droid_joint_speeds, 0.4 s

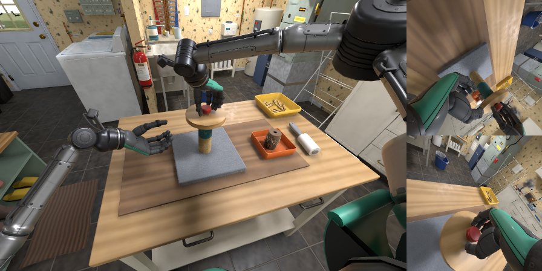R joints 118 33 -118 94 76 -89 111, 548 -193 251, -1 -1 -100, 60 -80 0, 43, tips 15 18 124, 22 76 126, 3 77 125, -13 72 122, -28 75 110. L joints 34 25 -33 100 75 -61 132, 515 -41 222, 19 -97 13, -18 9 98, 42, tips 15 -18 124, 21 -75 125, 4 -75 125, -13 -76 122, -27 -77 109. Torso joints 349. Base. Head -19 40. Camera 95 -27 554, 70 -25 -67, -32 -95 1

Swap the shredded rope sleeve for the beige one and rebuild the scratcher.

[0.02, 0.72, 0.06, 0.44, -0.12, 1.14, -1.95, 0.52, 0.000, 0.000, 0.000, -0.002, -0.003, 0.001, 0.000, 0.000, 0.000, 0.000, 0.000, 0.000, 0.000, 0.003, 0.000, 0.00, 0.00, 0.00, 0.00, 0.00, 0.00, 0.00, 0.56, 0.000, 0.000, 0.000, 0.000, 0.000, 0.000, 0.000, 0.000, 0.000, 0.000, 0.000, 0.000, 0.000, 0.000, 0.000, 0.001, 0.000, 0.000, 0.000, 0.00, 0.00]
